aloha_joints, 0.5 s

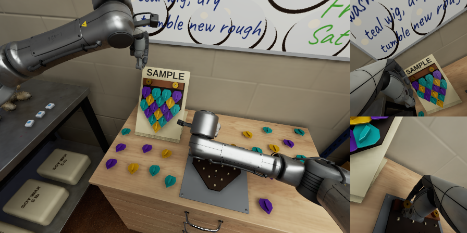R joints 47 29 -66 109 18 -104 100, 611 -77 44, -1 1 -100, 90 -43 -1, 11, tips 15 31 135, 17 68 135, 7 48 67, -11 46 60. L joints 74 55 -48 119 61 -97 71, 654 163 362, 0 0 -100, -100 0 0, 5, tips 17 -35 122, 19 -66 124, 7 -47 80, -11 -44 71. Torso joints 730. Base. Camera 137 9 633, 72 7 -69, 9 -100 0
[1.288, 0.956, -0.842, 2.072, 1.062, -1.696, 1.243, 0.05, 0.017, -0.035, 0.122, 0.019, -0.066, 0.124, 0.007, -0.047, 0.080, -0.011, -0.044, 0.071, 0.820, 0.501, -1.145, 1.894, 0.319, -1.809, 1.748, 0.10, 0.015, 0.031, 0.135, 0.017, 0.068, 0.135, 0.007, 0.048, 0.067, -0.011, 0.046, 0.060, 0.730, 0.000, 0.000, 0.000]

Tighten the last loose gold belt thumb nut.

[1.288, 0.956, -0.842, 2.072, 1.062, -1.695, 1.243, 0.04, 0.017, -0.035, 0.122, 0.019, -0.066, 0.124, 0.007, -0.047, 0.081, -0.011, -0.044, 0.071, 0.821, 0.498, -1.146, 1.894, 0.317, -1.814, 1.748, 0.00, 0.017, 0.044, 0.131, 0.018, 0.062, 0.133, 0.007, 0.048, 0.067, -0.011, 0.046, 0.060, 0.730, 0.000, 0.000, 0.001]
